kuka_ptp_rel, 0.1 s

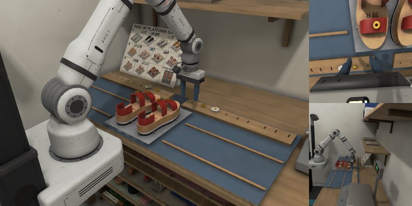R joints 10 36 105 0 40 -8, 581 -90 855, 0 0 -100, 4 100 0, 54. Torso joints 465. Base. Camera -320 -633 1390, 68 56 -48, 62 -78 -3

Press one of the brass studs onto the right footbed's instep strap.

PTP_REL {A1 0.49, A2 2.65, A3 -3.68, A4 0.00, A5 1.03, A6 -0.49}
GRIP(29.7)
